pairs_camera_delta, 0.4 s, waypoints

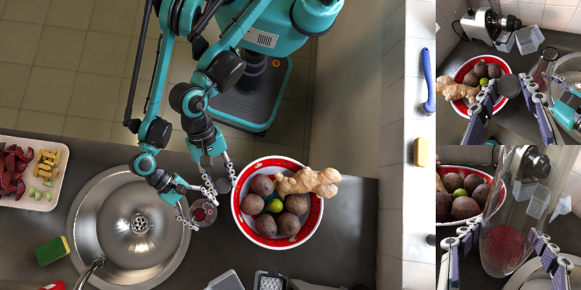R -42 219 928, 68 64 35, -63 76 -16, 85. L 12 102 764, 29 77 57, -91 40 -8, 40. Camera 1073, 0 -20 -98

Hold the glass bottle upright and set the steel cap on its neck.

R: position x=+0 y=+0 z=+0 rotation rx=+0.1 ry=-0.1 rz=-0.1 grip=-10 | L: position x=-42 y=+41 z=-53 rotation rx=-0.7 ry=-0.9 rz=-5.0 grip=-9
